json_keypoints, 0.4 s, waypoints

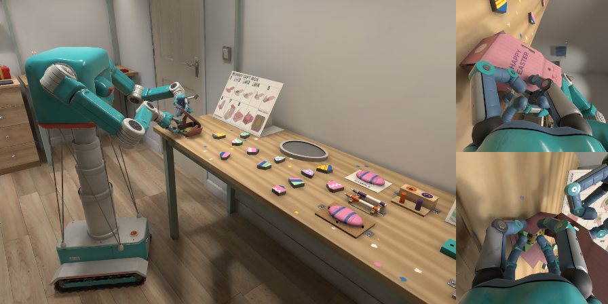R 454 53 42, 66 49 -58, 75 -38 53, 27, tips 0 -20 123, 20 0 123, 0 20 123, -21 0 123. L 497 79 113, 20 -93 -32, 60 -15 79, 6, tips 0 0 123, 19 0 91, 0 -20 91, -19 0 90. Base. Camera 514 -1501 615, 12 90 -42, 99 -13 1
{"right": {"points": [374.7, -4.8, 111.2, 435.9, 62.4, 29.3, 471.2, 44.4, 54.3], "thumb": [0.0, -20.2, 122.6], "index": [20.4, 0.0, 123.3], "middle": [0.0, 20.0, 122.9], "ring": [-20.6, 0.0, 122.7]}, "left": {"points": [473.5, 190.8, 150.8, 504.7, 77.5, 122.9, 489.1, 81.4, 102.2], "thumb": [0.0, 0.1, 122.9], "index": [19.4, 0.0, 90.6], "middle": [0.0, -19.6, 91.0], "ring": [-19.2, 0.0, 90.5]}, "base": [0.0, 0.0, 0.000]}

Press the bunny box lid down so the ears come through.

{"right": {"points": [366.2, -60.3, 114.8, 421.7, 12.9, 34.0, 458.8, -8.6, 53.9], "thumb": [0.0, -20.0, 122.6], "index": [20.7, 0.0, 123.4], "middle": [0.0, 20.1, 122.9], "ring": [-21.4, 0.0, 122.8]}, "left": {"points": [473.3, 190.5, 151.8, 504.4, 77.5, 123.2, 488.6, 81.4, 102.4], "thumb": [0.0, -0.5, 123.0], "index": [19.5, 0.0, 90.5], "middle": [0.0, -19.6, 90.9], "ring": [-19.6, 0.0, 91.2]}, "base": [0.3, 0.0, 0.000]}
